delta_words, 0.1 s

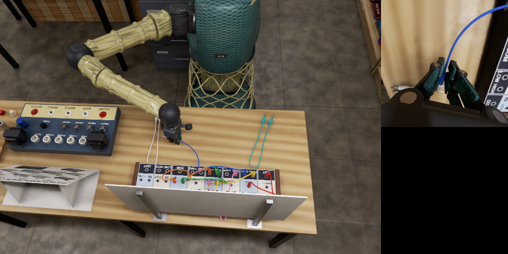R -161 1249 597, -2 100 1, -35 0 -94, 12. Base. Camera 2160, -6 88 46, 100 7 0

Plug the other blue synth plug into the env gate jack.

R right 5 up 60 near 8 cw 5 close 12 B500500500
